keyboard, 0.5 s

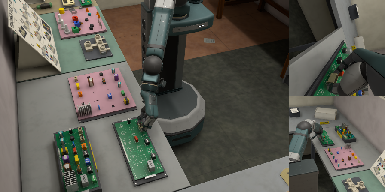R -15 875 797, -46 87 -17, 34 0 -94, 13, tips 14 27 124, 15 64 125, 7 45 63. Base. Camera 909, 0 67 74, 100 0 0

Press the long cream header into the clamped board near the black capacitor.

> z7 thumb 0 -7 1 index -1 10 1 middle 1 -1 6
